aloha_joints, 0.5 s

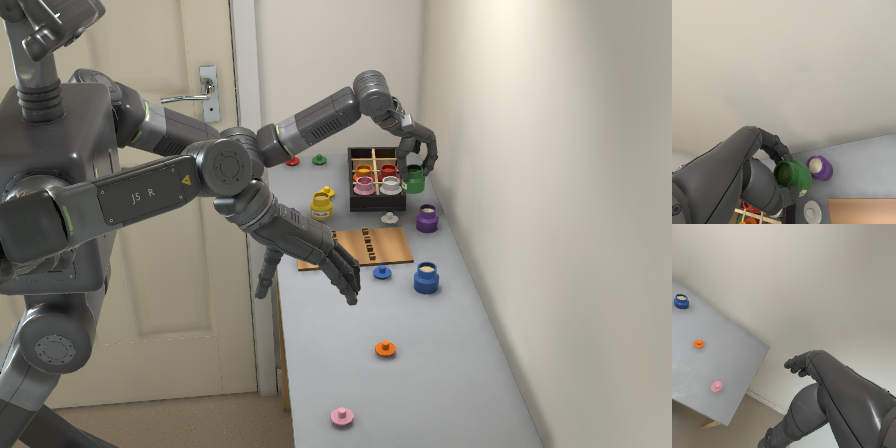R joints 3 119 14 124 98 -58 44, 383 -327 339, 0 0 -100, 100 0 0, 96, tips 15 -12 123, 21 106 124, 4 106 125, -13 107 122, -28 104 102. L joints 52 19 -10 70 6 -87 25, 642 348 137, -1 0 -100, -90 -43 1, 30, tips 15 -22 124, 24 -65 125, 6 -68 125, -10 -42 56, -22 -41 51. Torso joints 345. Base. Camera 360 -1267 1030, 6 84 -53, 100 -7 -1
[0.916, 0.327, -0.181, 1.225, 0.101, -1.516, 0.429, 0.31, 0.015, -0.022, 0.124, 0.024, -0.065, 0.125, 0.006, -0.068, 0.125, -0.010, -0.042, 0.056, -0.022, -0.041, 0.051, 0.059, 2.071, 0.252, 2.169, 1.718, -1.020, 0.769, 1.00, 0.015, -0.012, 0.123, 0.021, 0.106, 0.124, 0.004, 0.106, 0.125, -0.013, 0.107, 0.122, -0.028, 0.104, 0.102, 0.345, 0.000, 0.000, 0.000]

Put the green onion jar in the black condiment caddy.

[0.802, 0.547, -0.034, 1.299, 0.277, -1.493, 0.270, 0.16, 0.016, -0.041, 0.119, 0.023, -0.056, 0.122, 0.006, -0.059, 0.122, -0.011, -0.043, 0.056, -0.021, -0.041, 0.052, 0.060, 2.071, 0.252, 2.168, 1.718, -1.020, 0.769, 1.00, 0.015, -0.012, 0.123, 0.021, 0.106, 0.124, 0.004, 0.106, 0.125, -0.013, 0.107, 0.122, -0.028, 0.104, 0.102, 0.345, 0.000, 0.000, 0.000]
